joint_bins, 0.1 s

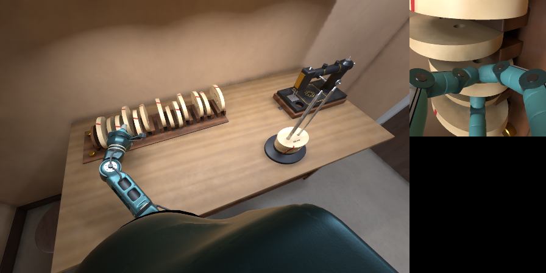R joints -11 18 89 -74 -46 -87, 680 -5 87, 80 -17 -57, -36 63 -69, 10, tips 0 -7 147, 8 5 148, -21 12 153. Torso joints 610. Base. Head -36 54. Camera 90 -43 695, 48 -35 -81, -59 -81 0

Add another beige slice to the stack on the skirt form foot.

130 127 130 131 131 126 31 128 127 129 128 129 129 128 128 128 128 128 128 128 128 128
